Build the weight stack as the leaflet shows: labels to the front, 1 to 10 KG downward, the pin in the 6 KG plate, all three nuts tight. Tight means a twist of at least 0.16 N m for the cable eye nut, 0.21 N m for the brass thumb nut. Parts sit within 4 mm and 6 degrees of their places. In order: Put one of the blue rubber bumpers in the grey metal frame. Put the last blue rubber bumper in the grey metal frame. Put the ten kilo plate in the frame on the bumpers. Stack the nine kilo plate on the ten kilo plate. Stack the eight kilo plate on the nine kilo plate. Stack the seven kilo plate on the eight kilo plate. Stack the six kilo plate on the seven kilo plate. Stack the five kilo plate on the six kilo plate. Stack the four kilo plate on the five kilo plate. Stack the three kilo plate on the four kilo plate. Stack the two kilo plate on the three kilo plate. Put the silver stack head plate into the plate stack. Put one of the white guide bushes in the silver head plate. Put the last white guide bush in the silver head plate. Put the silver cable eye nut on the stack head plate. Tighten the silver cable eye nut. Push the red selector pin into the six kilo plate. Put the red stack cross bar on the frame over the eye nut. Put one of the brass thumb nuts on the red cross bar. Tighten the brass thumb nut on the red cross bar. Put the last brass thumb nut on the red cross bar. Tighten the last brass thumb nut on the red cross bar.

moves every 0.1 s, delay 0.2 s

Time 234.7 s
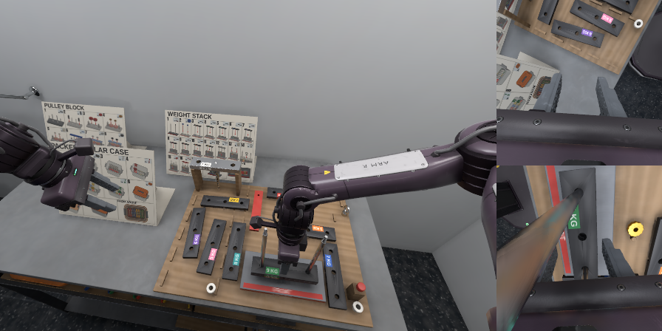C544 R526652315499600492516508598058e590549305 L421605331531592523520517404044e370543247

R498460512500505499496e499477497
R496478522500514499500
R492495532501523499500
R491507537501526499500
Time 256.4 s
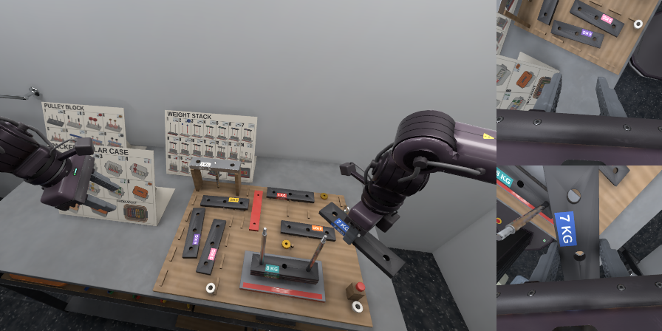C544 R564622316499600500579501561050e621540271 L421605332531592523520517404044e369543247

R453482496501473500500e466465525
R447490495500474500500e460471530
R447495496500476500500e457480531
R452498497500478500500e460487528
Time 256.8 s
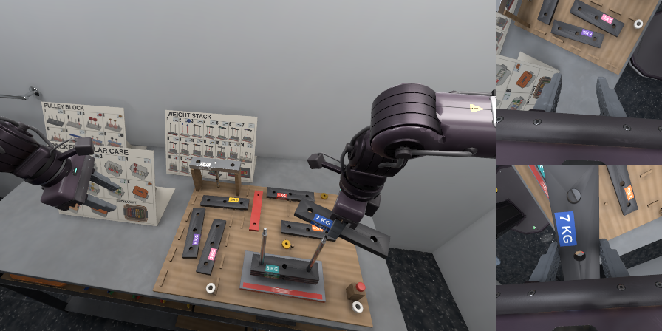C544 R545611315500600500544500590050e605521283 L421605332531592523520517404044e369543247

R467503497500485501500e471494519
R483508497500493501500e483500512
R496505498e493502506
Re497502503
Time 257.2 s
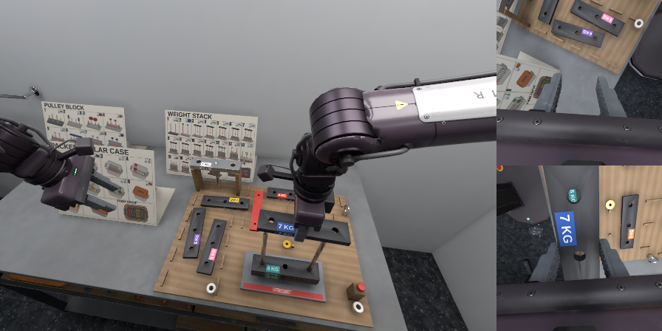C544 R527613314500600500517501598050e594518291 L421605331531592523520517404044e370543247

R502496499501500500500
hold
hold
hold
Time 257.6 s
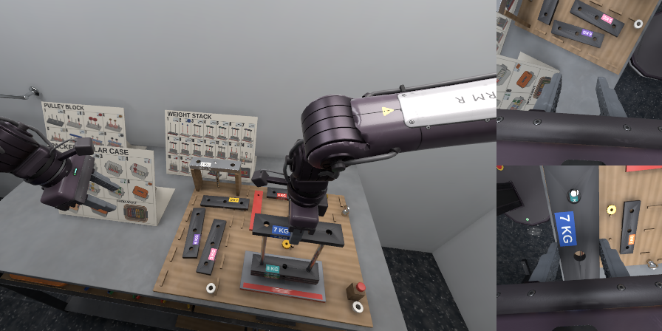C544 R526614314499600500516500599050e593519292 L421605331531592523520517404044e369543247

hold
R500503498
R500509498500499499500
R501512499
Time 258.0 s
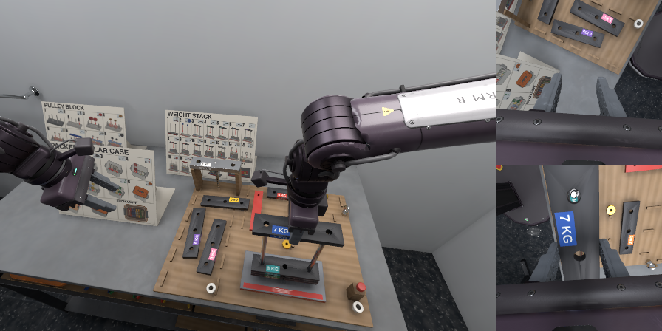C544 R526614315500600500516500599050e593519292 L421605331531592523520517404044e370543247

R501511499
R501508498
R501505498
R501505498e496502503
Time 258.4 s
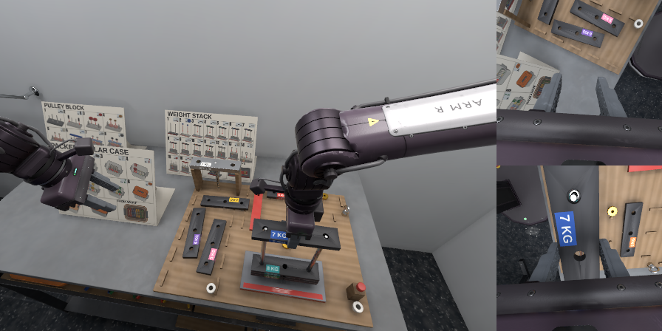C544 R526620314500600500515500599050e592521295 L421605331531592523520517404044e370543247

R501508499e495503504
R501515499499500500500e494508507
R500522499497500500500e494513510
R501529498495500501500e491519512
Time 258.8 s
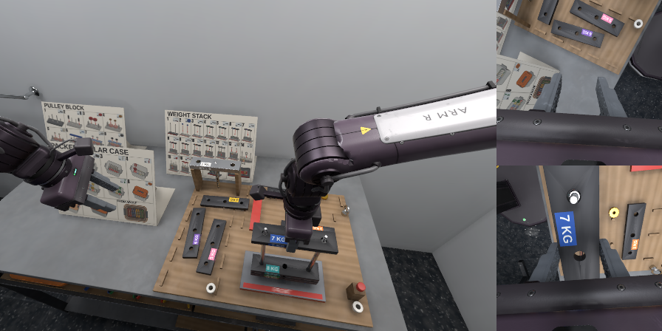C544 R526626315500600500515500599050e590524298 L421605331531592523520517404044e370543247

R501534499494500501500e491521513
R501538499496500501500e489523513
R500540499
R500539499500500500500e493534511
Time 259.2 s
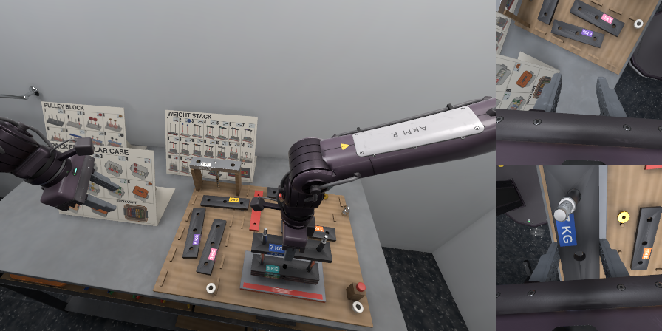C544 R526639314499600493515507599050e588531302 L421605331531592523520517404044e370543247

R501537499
R501530499
R501521498
R500511499
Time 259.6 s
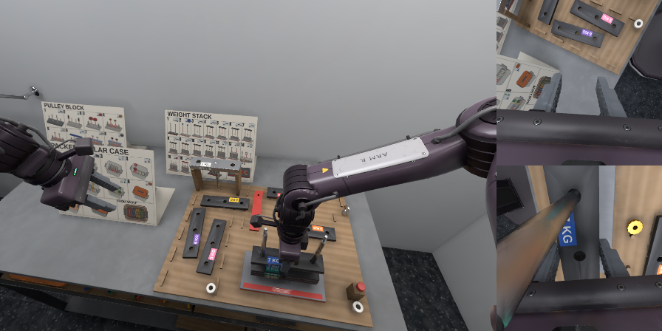C544 R526661314499600491515509598050e584547307 L421605331531592523520517404044e370543247

R501505499e500511501 Le501498503
R501500498e501508500 Le501498503
Re500500500
R501497499
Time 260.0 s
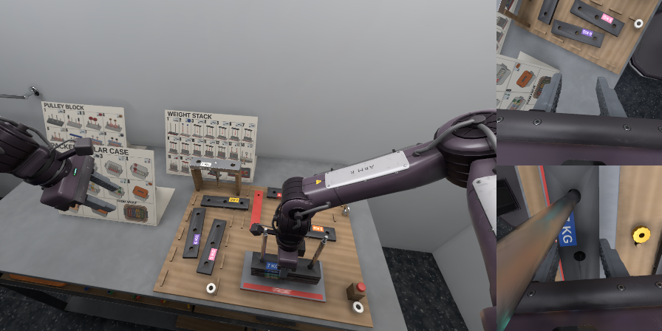C544 R526667314499600491516509598050e584551308 L421605331531592523520517404044e370543247

hold
R500499498500500500510
R501499499500500500508
hold
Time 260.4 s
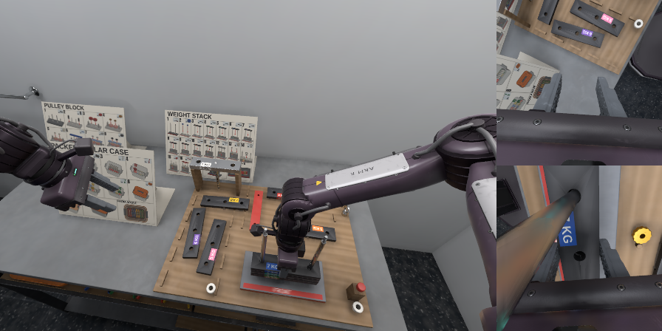C544 R526667314499600491515509598050e584551307 L421605331531592523520517404044e370543247

hold
hold
R501499499
R501498499
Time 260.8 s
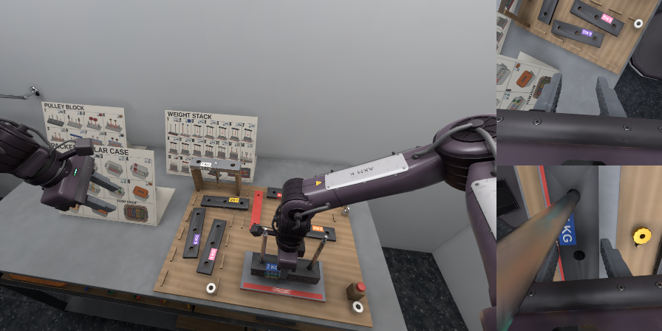C544 R526667315499600492515508598058e584551308 L421605331531592523520517404044e370543247

R501489498
R501477498 L502501499500499500513
R501464499 L506509502498494500500
R502456500500501500500 L510520506496489501500
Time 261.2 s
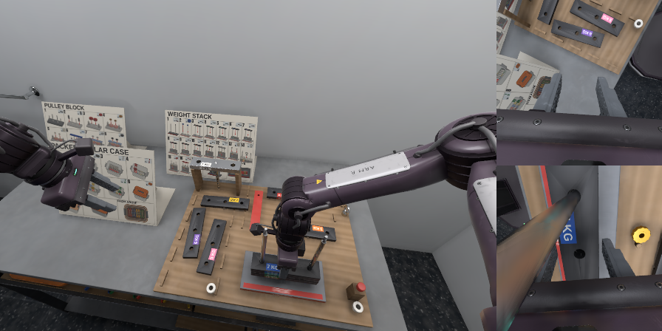C544 R526664314499600491515509598058e585548307 L421605331531592523520517404044e370543247

R506457501499505501500 L514533510495483502500
R510462504499510502500 L518542513494478502500
R515467508499517504500 L520545514492475502500
R520472511499522505500 L521546514492474502500
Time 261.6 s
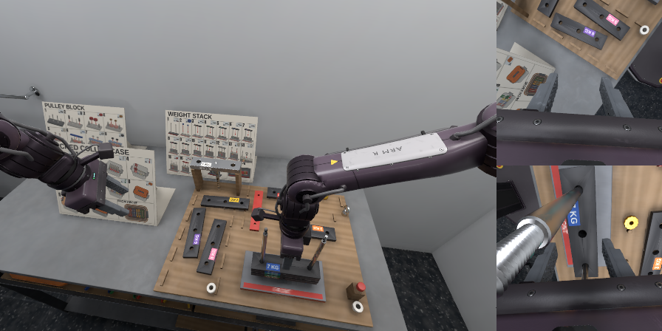C544 R528645315497600491521509597058e593539302 L426617335524594522540511409057e373542258

R522474512499524506500e532495474 L521547514493474502500
R522474512499525506500 L520547514493474502500
R521473512499525505500 L520547513492474502500
R521473513499525505500 L520547513493474502500e537520544
